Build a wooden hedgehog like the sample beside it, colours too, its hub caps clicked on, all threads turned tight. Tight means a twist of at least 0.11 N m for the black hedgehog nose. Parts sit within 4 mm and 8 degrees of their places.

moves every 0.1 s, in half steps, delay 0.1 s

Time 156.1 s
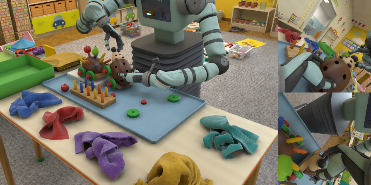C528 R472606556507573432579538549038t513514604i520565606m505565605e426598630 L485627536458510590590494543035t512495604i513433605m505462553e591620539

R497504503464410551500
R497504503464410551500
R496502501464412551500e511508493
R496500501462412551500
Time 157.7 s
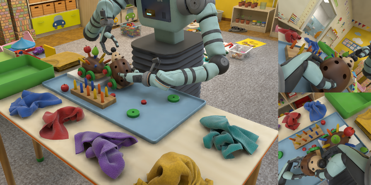C528 R471606556560560447433574508038t513514604i520565606m505565605e435609629 L485627536458510590590494543035t514495604i513433605m505462553e591620539

R499502504t500502500i500498500m500498500
R499502504499500498500t500506499i500497499m500497499
Rt500502500i500495500m500496500
Rt500503500i500494500
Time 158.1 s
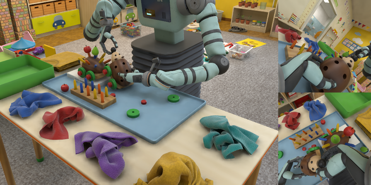C528 R471606556561559447434575508027t513520604i520559605m505559605e435609630 L485627536458510590590494543035t514495604i513433605m505462553e591620539

R501502502501504498500t500503500i500495500m500495500
R501502504508518490500i500499500e490486494
R503500505515536479500t500502499i500498499m500499499
R503500505526560464500t501506499i499496499m500497499
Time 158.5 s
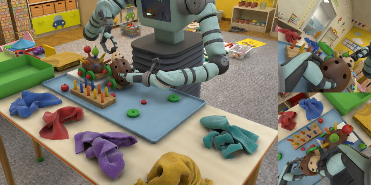C528 R471606556559558443440578517021t513521604i520555606m506555605e434608630 L485627536458510590590494543035t514495604i513433605m505462553e591620539

R503502505533578454500t501508498i499494498m500496498e467454492
R503502505536586449500
R503500505538588449500t501508498m500495498e480472495
R505498505538586449500t501509498
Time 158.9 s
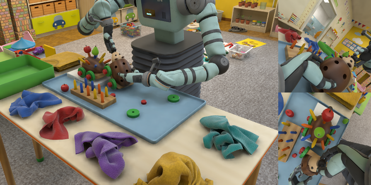C528 R471606556540556427492581558019t512523604i520554605m506555605e428600628 L485627536458510590590494543035t514495604i513433605m505462553e591620539

R505498505538586449500i499495499
R505498503538586449500e496498507 L501498502
R505498503538588449500
R504498501536588449500
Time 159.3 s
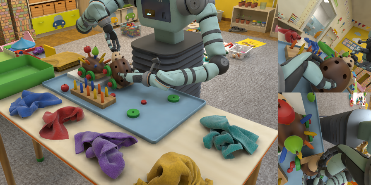C528 R471606556514567428561551560019t512523604i520554605m506555605e426598629 L485626536458510590590494543035t514495604i513433605m505462553e591620538

R504498499536586449500
R502500499536586449500e503518520 Lt502470495i502523496
R502498499536586449500
R502498499538586449500
